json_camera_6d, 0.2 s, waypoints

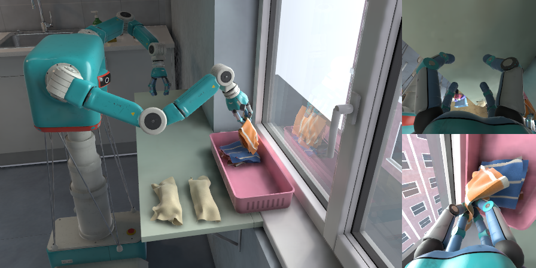R 175 -54 1393, 48 72 50, -76 5 65, 4, tips 0 -5 125, 13 0 125, 0 12 126, -6 0 128. L -205 -205 1844, 5 99 13, 77 -12 62, 69, tips 0 41 123, 42 0 123, 0 -41 123, -41 0 123. Base. Camera 768, -1 -88 -47
{"right": {"position": [0.175, -0.054, 1.393], "rotation": [-0.441, 0.691, -0.573, -0.761, 0.051, 0.647], "gripper": 0.004, "thumb": [0.000, -0.005, 0.125], "index": [0.013, 0.000, 0.125], "middle": [0.000, 0.012, 0.126], "ring": [-0.006, 0.000, 0.128]}, "left": {"position": [-0.205, -0.205, 1.844], "rotation": [-0.634, -0.071, 0.770, 0.772, -0.123, 0.624], "gripper": 0.069, "thumb": [0.000, 0.041, 0.123], "index": [0.042, 0.000, 0.123], "middle": [0.000, -0.041, 0.123], "ring": [-0.041, 0.000, 0.123]}, "base": [0.000, 0.000, 0.000]}

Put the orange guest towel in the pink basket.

{"right": {"position": [0.178, -0.050, 1.396], "rotation": [-0.444, 0.685, -0.578, -0.764, 0.048, 0.644], "gripper": 0.000, "thumb": [0.000, 0.012, 0.115], "index": [-0.012, 0.000, 0.111], "middle": [0.000, -0.014, 0.110], "ring": [0.022, 0.000, 0.111]}, "left": {"position": [-0.205, -0.205, 1.844], "rotation": [-0.634, -0.071, 0.770, 0.772, -0.123, 0.624], "gripper": 0.070, "thumb": [0.000, 0.041, 0.123], "index": [0.042, 0.000, 0.123], "middle": [0.000, -0.042, 0.123], "ring": [-0.042, 0.000, 0.123]}, "base": [0.000, 0.000, 0.000]}
